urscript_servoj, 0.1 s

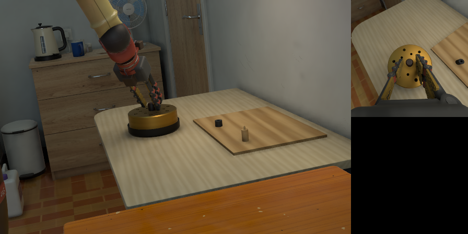R joints -38 24 49 79 115 17 44, 540 496 95, 27 55 -79, 90 -44 0, 38. Torso joints 241. Camera 505 -918 417, 7 96 -26, 99 -11 -11
servoj([-0.6664, 0.4228, 0.8487, 1.3809, 2.0009, 0.2979, 0.7616])
rq_move(181)
set_torso([0.241])

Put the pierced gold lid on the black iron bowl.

servoj([-0.6648, 0.4093, 0.8155, 1.4191, 1.9684, 0.2944, 0.7941])
rq_move(106)
